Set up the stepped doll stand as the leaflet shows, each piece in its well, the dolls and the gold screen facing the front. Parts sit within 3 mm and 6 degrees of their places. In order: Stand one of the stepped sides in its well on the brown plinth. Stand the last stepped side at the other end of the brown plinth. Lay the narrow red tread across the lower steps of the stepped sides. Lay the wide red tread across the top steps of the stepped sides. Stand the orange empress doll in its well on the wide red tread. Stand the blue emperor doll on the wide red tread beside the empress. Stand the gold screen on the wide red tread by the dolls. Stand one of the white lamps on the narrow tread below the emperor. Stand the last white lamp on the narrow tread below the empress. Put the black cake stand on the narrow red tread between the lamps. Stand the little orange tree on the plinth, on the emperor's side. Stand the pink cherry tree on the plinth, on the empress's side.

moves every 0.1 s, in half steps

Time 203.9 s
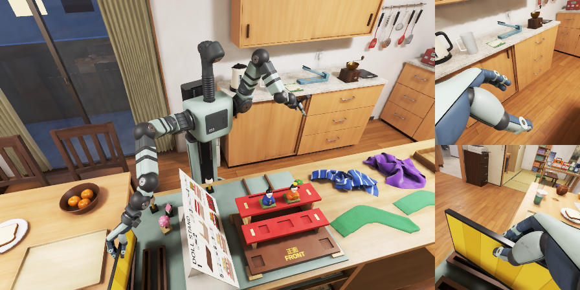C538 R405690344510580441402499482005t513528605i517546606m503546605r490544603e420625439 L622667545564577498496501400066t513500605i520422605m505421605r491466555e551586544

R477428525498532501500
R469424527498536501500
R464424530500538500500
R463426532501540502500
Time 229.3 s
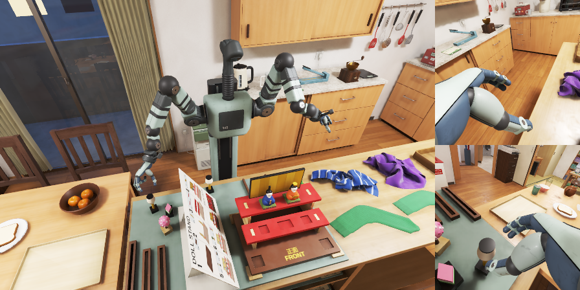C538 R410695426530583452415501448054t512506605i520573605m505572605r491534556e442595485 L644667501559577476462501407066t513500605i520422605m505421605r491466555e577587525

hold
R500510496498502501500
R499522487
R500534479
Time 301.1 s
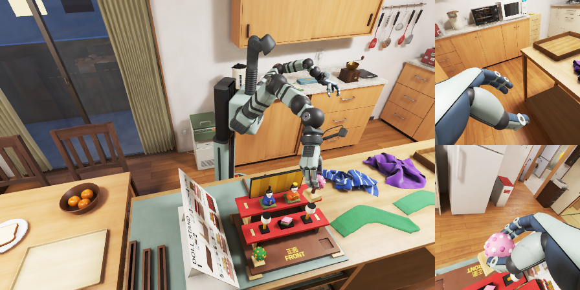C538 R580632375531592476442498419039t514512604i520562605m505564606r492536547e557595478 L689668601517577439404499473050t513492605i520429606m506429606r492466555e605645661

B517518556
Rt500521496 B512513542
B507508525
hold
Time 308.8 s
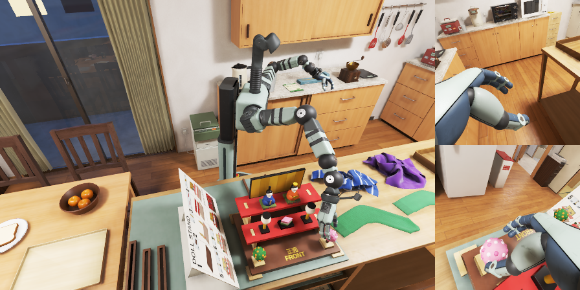C538 R602699370529592475427504432058t512504605i520574605m505575605r492534555e590624463 L689667621523577441407500463050t513492605i520429606m506429606r492466555e598645673

R488426519t500495500i500505500m500504500
R485418522t500492500i500508500m500508500
R487408526t500490499i500509500m500510500
R488406528t500490499i500508500m500511500e488452544
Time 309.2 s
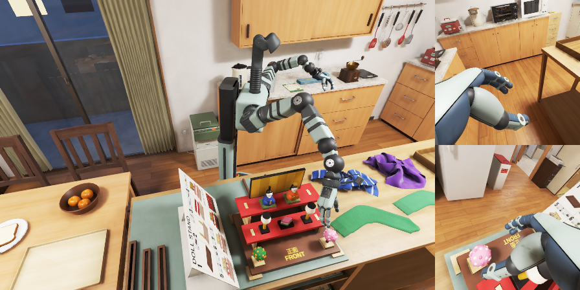C538 R600681374529592475427504432077t512495604i520584605m505584605r492534555e587613470 L689667621523577441407500463050t513492605i520429606m506429606r492466555e598645673

R490412527
R491420524i500504499
R492440518
R495462512
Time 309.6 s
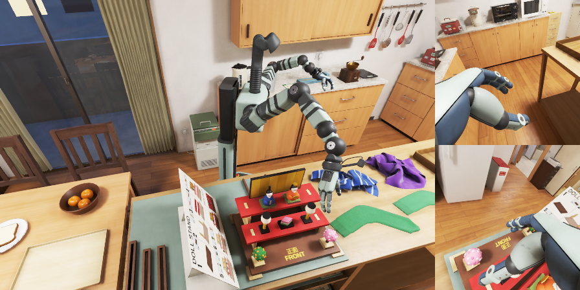C538 R599667379529592475427504432081t512490603i520589604m505590605r492534555e584605477 L689667621523577441407500463050t513492605i520429606m506429606r492466555e598645673

R496482505
hold
hold
hold
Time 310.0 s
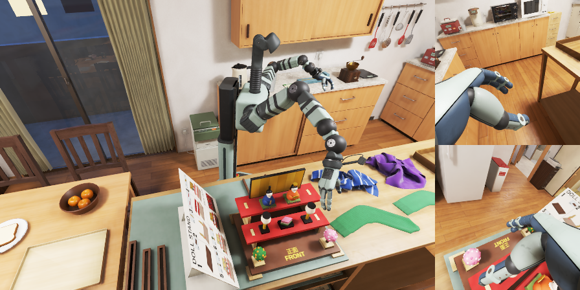C538 R599665379529592475427504432081t512490603i520589604m505590605r492534555e583604478 L689667621523577441407500463050t513492605i520429606m506429606r492466555e598645673

hold
hold
hold
hold
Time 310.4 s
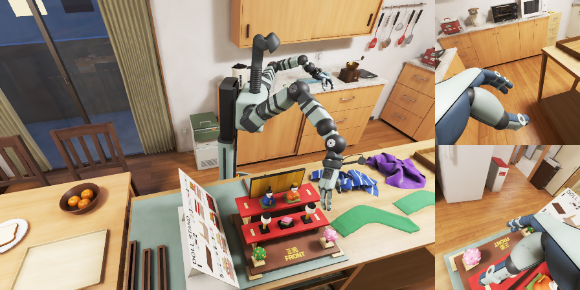C538 R599665379529592475427504432081t512490603i520589604m505590605r492534555e583604478 L689667621523577441407500463050t513492605i520429606m506429606r492466555e598645673

hold
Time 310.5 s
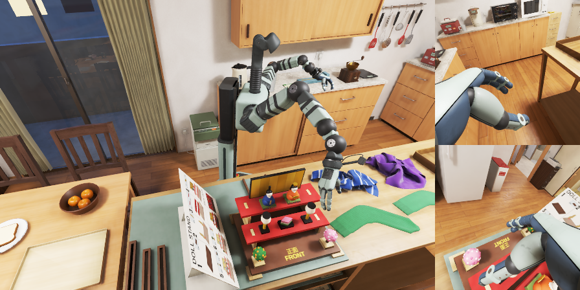C538 R599665379529592475427504432081t512490603i520589604m505590605r492534555e583604478 L689667621523577441407500463050t513492605i520429606m506429606r492466555e598645673

R497500499
done
